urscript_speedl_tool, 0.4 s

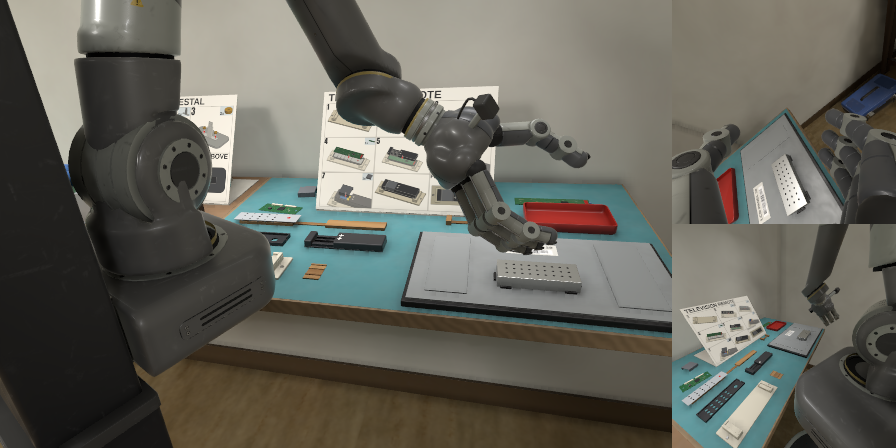R 258 250 564, 80 52 -30, -58 57 -58, 112, tips 0 -73 176, 30 63 178, 0 63 178, -30 63 178. Base. Camera 463, -4 42 90, 100 8 0

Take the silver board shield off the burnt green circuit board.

speedl(in_tool([-0.090, -0.040, 0.017, -0.07, -0.76, -0.03]), a=5)
rq_move(110)
set_thumb([0.000, 0.029, -0.001])
set_index([0.000, -0.020, 0.000])
set_middle([0.000, -0.020, 0.000])
set_ring([0.000, -0.020, 0.000])
set_base([0.000, 0.000, 0.000])
